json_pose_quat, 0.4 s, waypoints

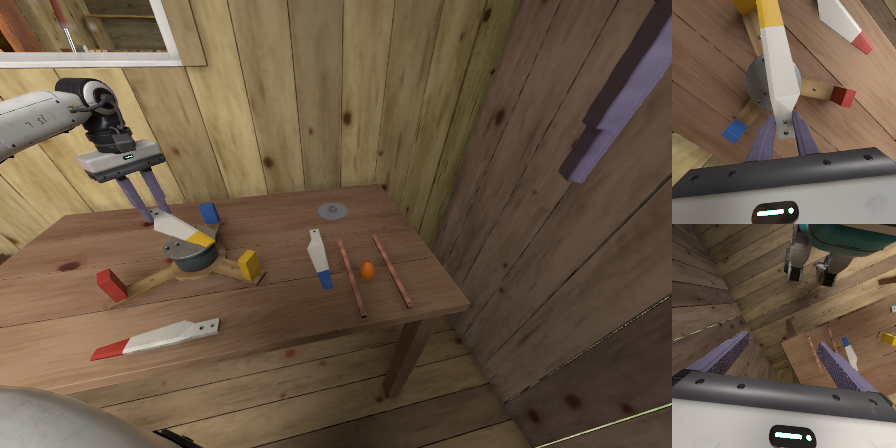R 404 -175 408, 0 0 -100, 0 100 0, 128. L 429 621 163, 0 1 -100, -99 15 0, 30. Base. Head 20 38. Camera 151 30 489, 74 28 -61, 35 -94 0
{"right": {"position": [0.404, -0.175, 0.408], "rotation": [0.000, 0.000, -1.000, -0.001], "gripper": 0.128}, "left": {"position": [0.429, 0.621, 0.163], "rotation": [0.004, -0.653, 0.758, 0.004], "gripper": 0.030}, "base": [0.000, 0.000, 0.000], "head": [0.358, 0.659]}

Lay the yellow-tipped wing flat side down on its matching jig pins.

{"left": {"position": [0.437, 0.506, 0.150], "rotation": [0.000, -0.721, 0.693, -0.001], "gripper": 0.020}}
